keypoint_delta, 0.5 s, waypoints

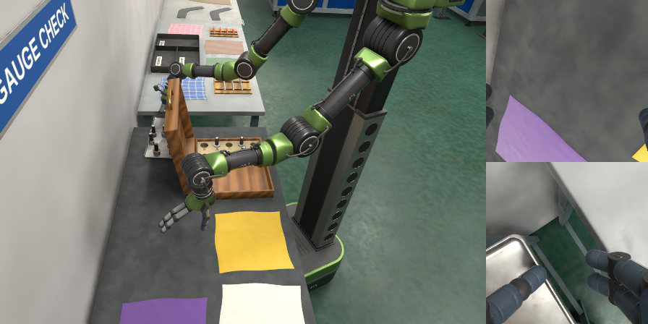R -324 989 1470, -21 96 17, 38 -8 92, 35, tips 0 -27 145, 12 25 146, -12 25 146. L -121 880 670, -43 88 -21, 78 48 40, 126, tips 0 75 145, 12 -74 147, -12 -74 147. Base. Camera 1015, 5 66 75, 100 -7 0

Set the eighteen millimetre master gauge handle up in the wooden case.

R497503514504500509497502491t500502500i500500500m500500500 L499500500500501500500500501 B500500500
